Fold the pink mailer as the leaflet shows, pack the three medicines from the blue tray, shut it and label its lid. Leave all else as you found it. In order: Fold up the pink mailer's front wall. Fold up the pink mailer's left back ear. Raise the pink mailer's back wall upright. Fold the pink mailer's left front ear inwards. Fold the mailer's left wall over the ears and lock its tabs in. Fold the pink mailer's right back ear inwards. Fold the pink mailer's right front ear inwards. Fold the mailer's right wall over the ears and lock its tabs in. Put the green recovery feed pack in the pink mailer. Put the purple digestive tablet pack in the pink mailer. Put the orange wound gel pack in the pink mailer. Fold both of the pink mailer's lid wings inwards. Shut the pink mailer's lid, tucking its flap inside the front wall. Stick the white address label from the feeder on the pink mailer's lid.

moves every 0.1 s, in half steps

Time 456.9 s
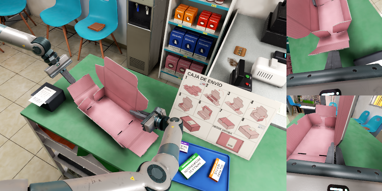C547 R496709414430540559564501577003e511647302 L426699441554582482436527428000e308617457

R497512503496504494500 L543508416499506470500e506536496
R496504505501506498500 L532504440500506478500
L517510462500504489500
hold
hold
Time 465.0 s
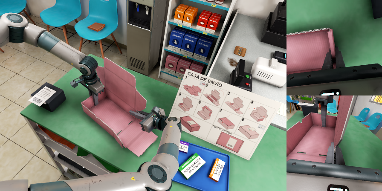C547 R496711414432542560566500575003e511647302 L446718432500600500425500566009e369619452

hold
R499498497500500500540 L499504497498500499495
R499498497500500500540 L499504497500500500495
R498498499500500500540 L499504497500500500495
R498498499501500498518
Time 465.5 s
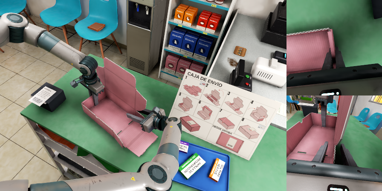C547 R496711414432542560566500575056e511647302 L446718432500600500425500566009e369619452

hold
hold
R500498494
R524496466497500497500
R552494432494500493500
R575492407491500490500e530466445
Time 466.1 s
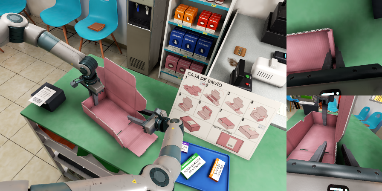C547 R498711411432544559566500575056e513645298 L446718432500600500425500566009e369619452

R571492401491500490500e528464438
R530494411494504493500e525472424
R480496426497506497500
R436500445498510499500
R416500463498512499500
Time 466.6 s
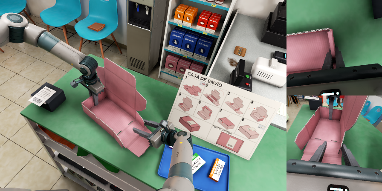C547 R504710391437550560569500573057e519639279 L446718432500600501425500566009e369619452

R407498492500514500500
R406496515500516500500
R418496539499516502500
R437498553499514502500e500500532
R459498561502512501500e499502547
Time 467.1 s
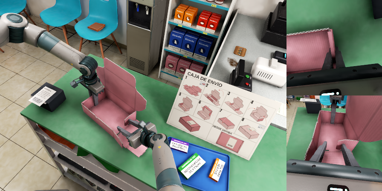C547 R487710395445550566577500564056e520638273 L446718432500600501425500566009e369619452

R475498563500512500500e497502552
R492498564500508500500e493506555
R503496559
R506498541
hold
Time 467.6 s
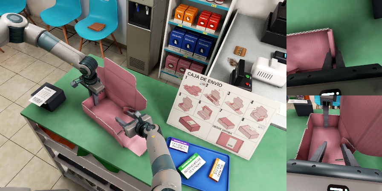C547 R485710407448550569580500560056e519639284 L446718432500600501425500566009e369619452

hold
R500498494
R506498464
R515498429
R537498405
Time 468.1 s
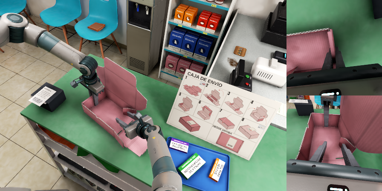C547 R486710403448550569580500560056e519638279 L446718432500600500425500566009e369619452

R554498399
R568498402
R569498405e499492426
R558498405500498500500e497490430
R537498405500496500500e496488434
